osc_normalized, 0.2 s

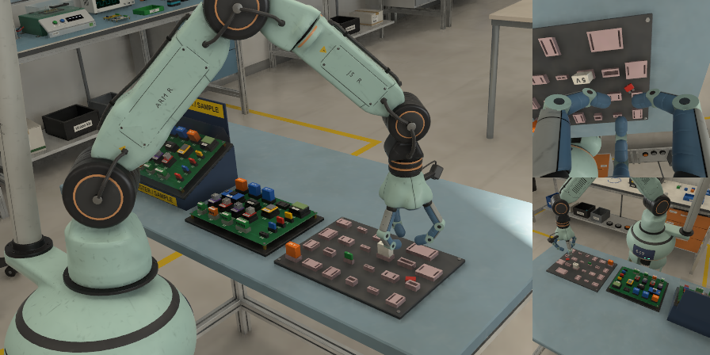R 385 -336 75, 0 0 -100, -59 -81 0, 33, tips 0 -25 133, 21 12 133, -21 12 133. Base. Camera -528 -937 740, 62 66 -43, 69 -72 -9

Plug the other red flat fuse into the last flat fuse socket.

[-0.040, -0.035, 0.000, 0.000, 0.000, 0.014, 0.53, 0.000, 0.000, 0.000, 0.000, 0.000, 0.000, 0.000, 0.000, 0.000, 0.000, 0.000, 0.000]
